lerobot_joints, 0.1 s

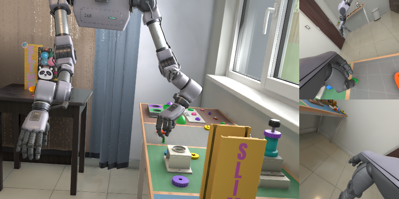R joints 25 -14 47 -22 -37 15, 610 -132 8, 0 0 -100, 100 0 0, 96, tips 15 -12 123, 26 105 124, 5 106 125, -16 106 122, -40 102 103. L joints 3 25 88 59 -73 -64, 440 335 42, 1 -2 -100, -52 85 -3, 14, tips 15 -32 125, 22 -62 126, 5 -61 126, -11 -40 66, -27 -38 59. Torso joints 537. Base. Camera 1600 171 450, -97 7 -22, 5 99 10
{"right_j1.pos": 25.3, "right_j2.pos": -13.6, "right_j3.pos": 46.9, "right_j4.pos": -22.4, "right_j5.pos": -37.0, "right_j6.pos": 15.4, "right_grip.pos": 100, "right_thumb_x.pos": 15.0, "right_thumb_y.pos": -12.0, "right_thumb_z.pos": 123.1, "right_index_x.pos": 25.9, "right_index_y.pos": 105.4, "right_index_z.pos": 124.4, "right_middle_x.pos": 5.0, "right_middle_y.pos": 106.3, "right_middle_z.pos": 125.3, "right_ring_x.pos": -16.1, "right_ring_y.pos": 106.2, "right_ring_z.pos": 121.7, "right_little_x.pos": -39.7, "right_little_y.pos": 102.0, "right_little_z.pos": 103.2, "left_j1.pos": 2.9, "left_j2.pos": 24.9, "left_j3.pos": 88.3, "left_j4.pos": 59.1, "left_j5.pos": -72.5, "left_j6.pos": -64.3, "left_grip.pos": 15, "left_thumb_x.pos": 14.9, "left_thumb_y.pos": -32.3, "left_thumb_z.pos": 124.6, "left_index_x.pos": 21.7, "left_index_y.pos": -61.6, "left_index_z.pos": 125.8, "left_middle_x.pos": 5.0, "left_middle_y.pos": -61.2, "left_middle_z.pos": 125.5, "left_ring_x.pos": -11.3, "left_ring_y.pos": -40.0, "left_ring_z.pos": 65.9, "left_little_x.pos": -27.0, "left_little_y.pos": -37.5, "left_little_z.pos": 59.3, "t1.pos": 537.2, "forward.pos": 0.0, "left.pos": 0.0, "turn_left.pos": 0.0}

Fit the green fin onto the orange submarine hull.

{"right_j1.pos": 25.3, "right_j2.pos": -13.6, "right_j3.pos": 46.9, "right_j4.pos": -22.4, "right_j5.pos": -37.0, "right_j6.pos": 15.4, "right_grip.pos": 100, "right_thumb_x.pos": 15.0, "right_thumb_y.pos": -12.0, "right_thumb_z.pos": 123.1, "right_index_x.pos": 25.9, "right_index_y.pos": 105.4, "right_index_z.pos": 124.4, "right_middle_x.pos": 5.0, "right_middle_y.pos": 106.3, "right_middle_z.pos": 125.3, "right_ring_x.pos": -16.1, "right_ring_y.pos": 106.2, "right_ring_z.pos": 121.8, "right_little_x.pos": -39.7, "right_little_y.pos": 102.0, "right_little_z.pos": 103.2, "left_j1.pos": 3.3, "left_j2.pos": 24.0, "left_j3.pos": 86.0, "left_j4.pos": 58.6, "left_j5.pos": -71.7, "left_j6.pos": -66.1, "left_grip.pos": 14, "left_thumb_x.pos": 15.0, "left_thumb_y.pos": -32.3, "left_thumb_z.pos": 124.7, "left_index_x.pos": 21.9, "left_index_y.pos": -60.9, "left_index_z.pos": 125.3, "left_middle_x.pos": 5.0, "left_middle_y.pos": -61.3, "left_middle_z.pos": 125.3, "left_ring_x.pos": -11.4, "left_ring_y.pos": -39.9, "left_ring_z.pos": 65.5, "left_little_x.pos": -27.0, "left_little_y.pos": -37.5, "left_little_z.pos": 59.4, "t1.pos": 537.2, "forward.pos": 0.0, "left.pos": 0.1, "turn_left.pos": 0.0}
